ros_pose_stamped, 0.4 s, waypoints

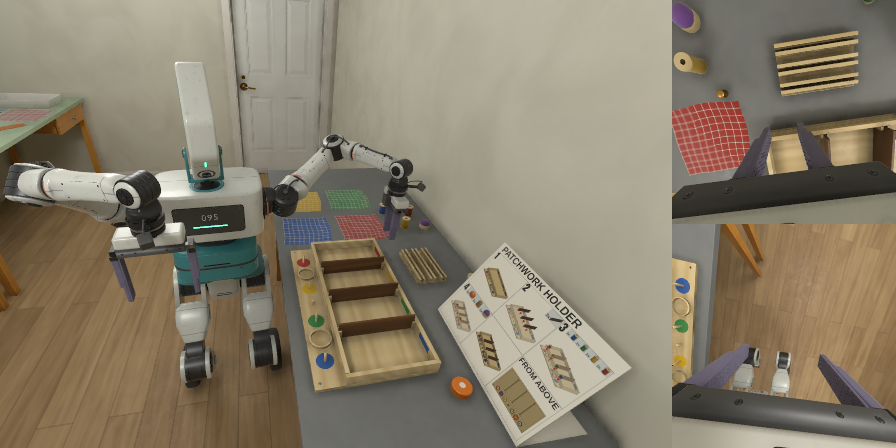R 430 -95 225, 0 0 -100, 0 -100 0, 128. L 125 627 97, 0 -1 -100, 100 -7 0, 48. Base. Camera 1092 82 803, -80 27 -53, 28 96 7
right_pose: {position: {x: 0.4302, y: -0.0951, z: 0.2251}, orientation: {x: -1.000, y: 0.000, z: 0.000, w: 0.001}}
right_gripper: {position: 0.1280}
left_pose: {position: {x: 0.1248, y: 0.6265, z: 0.0968}, orientation: {x: 0.730, y: 0.684, z: -0.004, w: 0.004}}
left_gripper: {position: 0.0478}
base: {forward: 0.0000, left: 0.0000, turn_left: 0.000}

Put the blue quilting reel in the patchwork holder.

left_pose: {position: {x: 0.0650, y: 0.7032, z: 0.0954}, orientation: {x: 0.730, y: 0.684, z: -0.001, w: -0.001}}
left_gripper: {position: 0.0523}
base: {forward: 0.0002, left: 0.0000, turn_left: 0.000}
